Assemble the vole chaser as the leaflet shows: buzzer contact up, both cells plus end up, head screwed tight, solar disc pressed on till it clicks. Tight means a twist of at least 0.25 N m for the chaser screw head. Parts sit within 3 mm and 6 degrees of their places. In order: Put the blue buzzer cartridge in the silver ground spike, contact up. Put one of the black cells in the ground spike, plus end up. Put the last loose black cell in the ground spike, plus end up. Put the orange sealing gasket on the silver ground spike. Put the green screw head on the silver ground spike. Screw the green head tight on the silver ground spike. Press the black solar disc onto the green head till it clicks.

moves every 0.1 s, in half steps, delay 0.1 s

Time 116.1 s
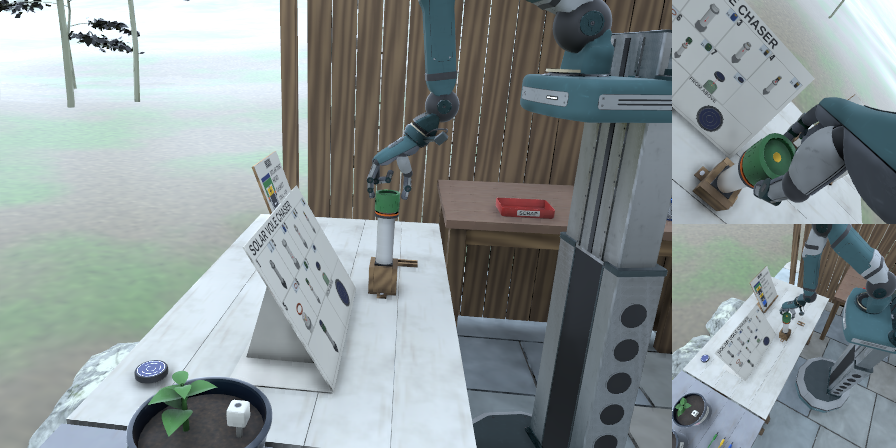C518 R533576545500600500400500506041t511509625i519585626m506544570e560435548

Rt479509499i521491500
Rt489510499i511491499
Rt499512500i501490499
Rt506512501i495489499
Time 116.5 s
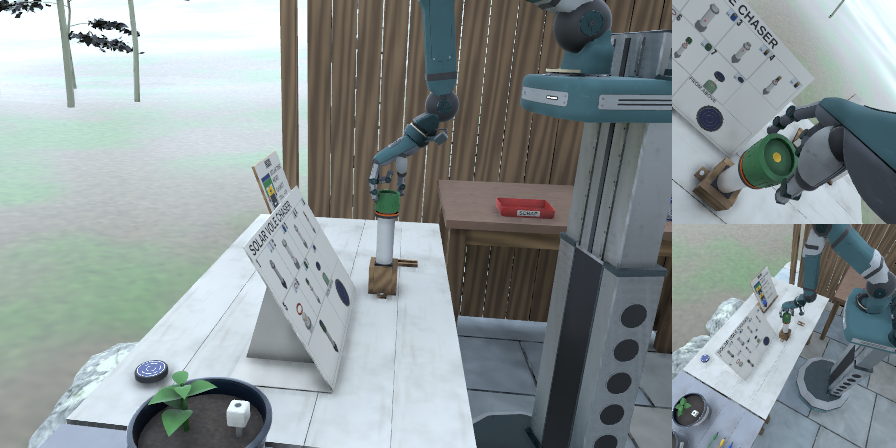C518 R533576545500600500400500506025t492519624i539575625m506544570e560435548

Rt508508501i494491499
Rt508506501
Rt509505500i493493499
Rt511504500i491495499
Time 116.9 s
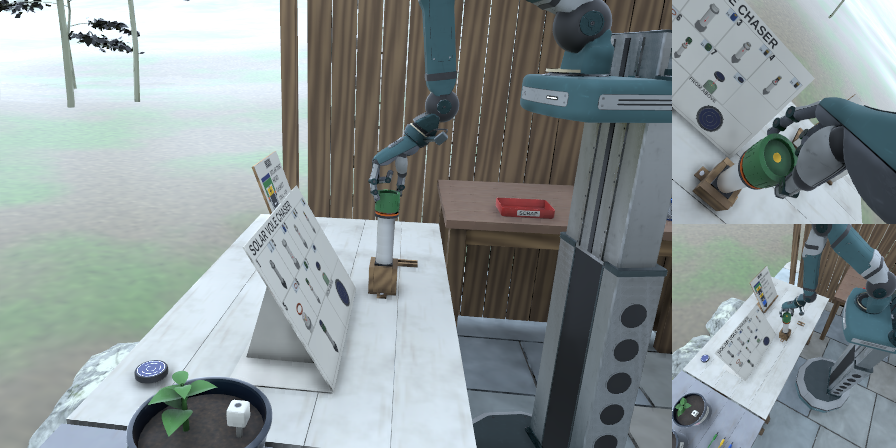C518 R533576545500600500400500506024t496520624i536574625m506544570e560435548

Rt513504500i488496499
Rt514505499i487495499
Rt515506499i487494499
R501500502t514508499i489492499
